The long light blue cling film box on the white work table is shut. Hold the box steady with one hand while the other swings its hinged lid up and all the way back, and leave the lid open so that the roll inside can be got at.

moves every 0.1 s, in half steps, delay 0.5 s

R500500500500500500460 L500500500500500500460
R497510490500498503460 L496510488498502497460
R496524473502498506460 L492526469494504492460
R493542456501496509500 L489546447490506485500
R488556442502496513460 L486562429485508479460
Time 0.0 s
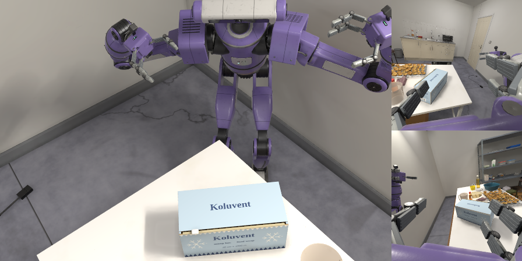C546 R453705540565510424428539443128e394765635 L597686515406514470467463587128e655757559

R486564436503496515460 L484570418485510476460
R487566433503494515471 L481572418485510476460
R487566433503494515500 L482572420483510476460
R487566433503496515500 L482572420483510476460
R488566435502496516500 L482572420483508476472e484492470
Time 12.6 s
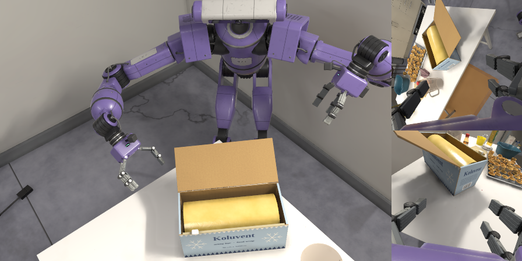C546 R433782475560557445433500426128e392759592 L583732487445579471516544588128e653744550

done
